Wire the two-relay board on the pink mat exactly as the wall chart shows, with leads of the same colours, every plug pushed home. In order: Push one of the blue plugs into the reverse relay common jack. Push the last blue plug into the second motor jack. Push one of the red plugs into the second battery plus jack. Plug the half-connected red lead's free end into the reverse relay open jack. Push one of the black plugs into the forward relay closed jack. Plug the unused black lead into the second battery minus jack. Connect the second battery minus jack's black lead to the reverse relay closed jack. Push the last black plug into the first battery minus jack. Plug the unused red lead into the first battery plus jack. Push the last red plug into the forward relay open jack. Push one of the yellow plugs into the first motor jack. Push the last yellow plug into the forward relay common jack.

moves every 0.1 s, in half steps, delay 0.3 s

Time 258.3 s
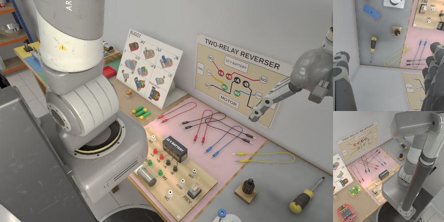C541 R569584333500600500428500569152t500408676i530590678m500590678r470590678e478477330

hold
B497500500
B488500500
B475500500
B463500500
B454500500
B446500500
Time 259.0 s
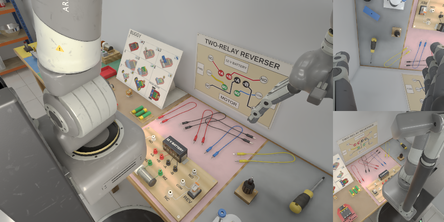C541 R564584328500600500428500569152t500408676i530590678m500590678r470590678e474477326

B440500499
B437500499
B437500500
B439500500
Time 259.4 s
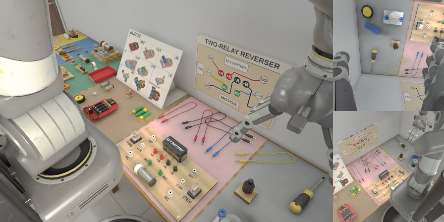C541 R550584313500600500428500569152t500408676i530590678m500590678r470590678e458477309

B444500500
B451500500
B459500500
B469500499
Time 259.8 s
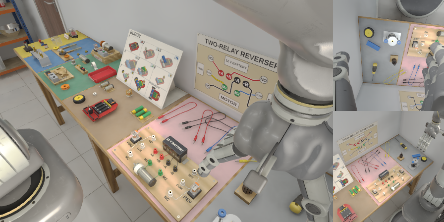C541 R531583293500600500428500569152t500408676i530590678m500590678r470590678e439477290

B481500499
hold
hold
B500500500
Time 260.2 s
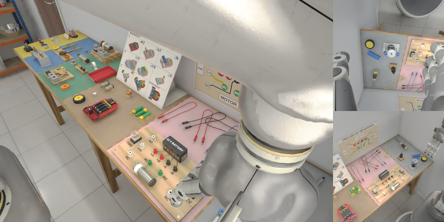C541 R521583282500600500428500569152t500408676i530590678m500590678r470590678e429477280

Ri500503499r500503499
Ri500513494r500513494
Ri500520490r500520490
Ri500527483r500527483
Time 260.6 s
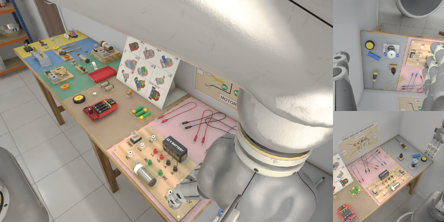C541 R521584282500600500428500569152t500408676i530591678m500590678r470591678e429477279

Ri500521485r500521485
Ri500513490r500513490
Ri500507494r500507494
hold
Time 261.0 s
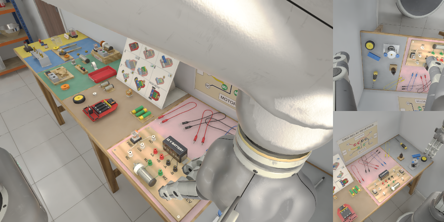C541 R521584282500600500428500569152t500407676i530620661m500590678r470620661e429477279

Rt500501500m500499500
R497502510t500509500m500491500
R496506526t500512500m500488500
R495514551t500511499m500489499
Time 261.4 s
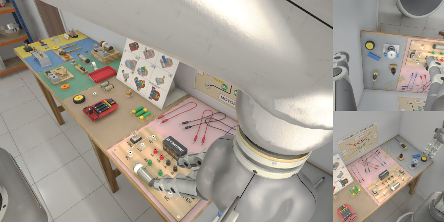C541 R521584282500600500428500569152t500408676i530625657m500590678r470625657e429477279

R491522577499502502500t500509499m500490499
R487526594497502501500t500507500m500496500
R485528600
R484528604499500502500t500507503i500497503m500481502r500497503
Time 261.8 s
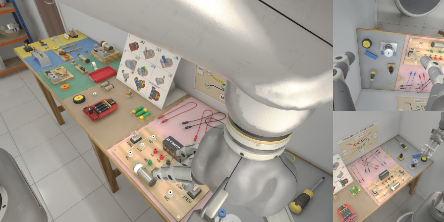C541 R519587296499600499429500570127t500422676i530625657m500573678r470625657e430477281

R485528602499502502500t500499500i500500501m500497500r500500501
R487530603t500501499
R487530603499500502500t500508500i500499500m500490500r500499500
R485528602499500502500t500502499i500501499m500503499r500501499
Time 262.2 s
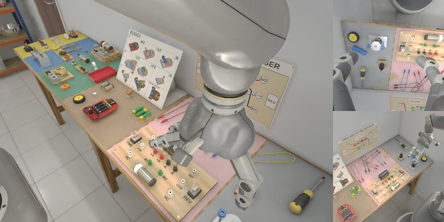C541 R516594318498600498430500571116t500426677i530624658m500565679r470624658e435479285

R487528603499502502500i500503497r500503497
R487528603i500503497r500503497
R487528603i500504496r500504496e549526530
R486528605500502500500
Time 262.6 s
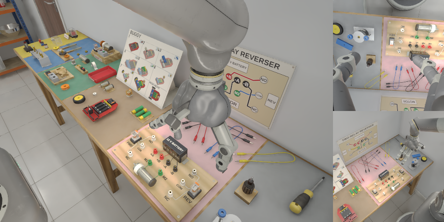C541 R513600341497600496430500572116t500428676i530622660m500568678r470622660e445482290

R485528602499502502500i500503497r500503497
R485530602
R487530603500500500500
R485528600500502500500t500499500i500503497r500503497
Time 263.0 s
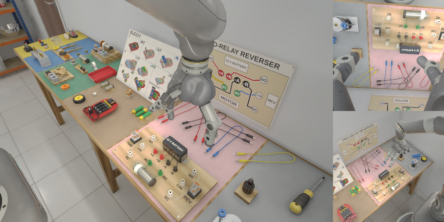C541 R509607364495600495431500572118t500428676i530621661m500570678r470621661e456489299

R486526596
R488522578500500500500i500503497r500503497
R491514554i500503497r500503497
R497508529502500501500i500503497r500503497
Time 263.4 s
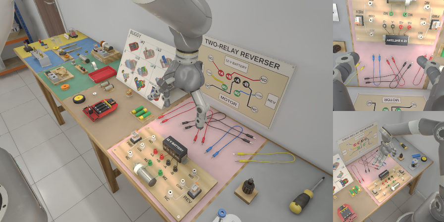C541 R507612383495600495432500573119t500428676i530619662m500570678r470619662e464497313

R500502508i500507494r500507494
hold
Ri500508493r500508493
Ri500503497r500503497
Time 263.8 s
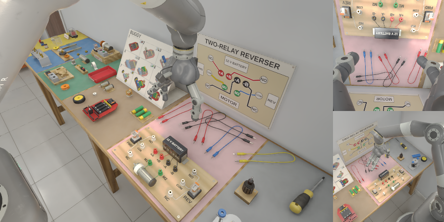C541 R506615391494600494432500573119t500427676i530618663m500570678r470618663e466501318

hold
hold
R500498500e499506496
Re497510495
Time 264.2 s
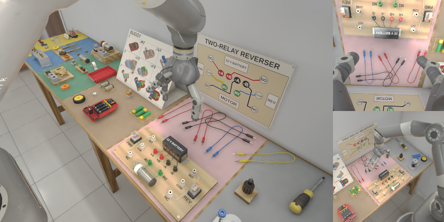C541 R506614391494600495432500573119t500427676i530625657m500570678r470625657e466501318

Re495512496
Re492512498
Re492514498
Re492518498
